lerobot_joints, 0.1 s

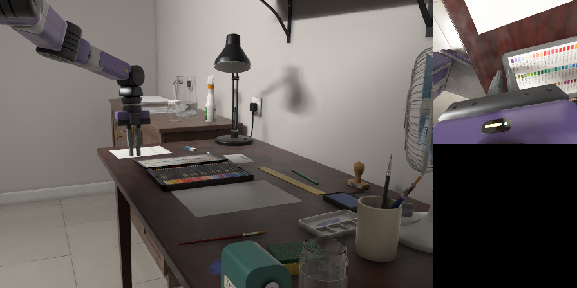R joints -123 78 105 39 -99 -74 129, 159 639 42, 7 -7 -100, 71 71 0, 13. Torso joints 429. Camera 963 -589 375, -37 91 -21, 93 38 0
{"j1.pos": -123.1, "j2.pos": 78.2, "j3.pos": 105.5, "j4.pos": 39.4, "j5.pos": -98.9, "j6.pos": -74.3, "j7.pos": 129.0, "grip.pos": 12, "t1.pos": 428.7}

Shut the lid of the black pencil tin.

{"j1.pos": -121.9, "j2.pos": 77.5, "j3.pos": 105.3, "j4.pos": 36.9, "j5.pos": -98.6, "j6.pos": -73.8, "j7.pos": 130.2, "grip.pos": 12, "t1.pos": 428.7}
